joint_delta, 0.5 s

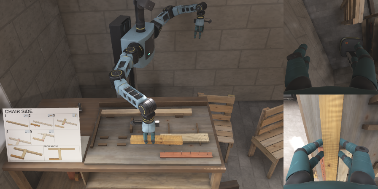R joints 90 88 -87 57 -91 92 41, 357 -688 109, 1 1 -100, -32 95 0, 33, tips 19 -24 130, 19 26 131, -19 25 131, -19 -24 130. L joints 156 86 -138 106 -81 106 -70, 389 434 215, 0 0 -100, 0 -100 0, 112, tips 19 66 131, 19 -66 131, -19 -66 131, -19 66 131. Torso joints 630. Base. Camera 688 -1494 1083, -32 72 -61, 93 36 -6

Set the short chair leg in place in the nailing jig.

R493557501557506497501485t500526489i500460479m500460479r500538480 L501502501501499501500500
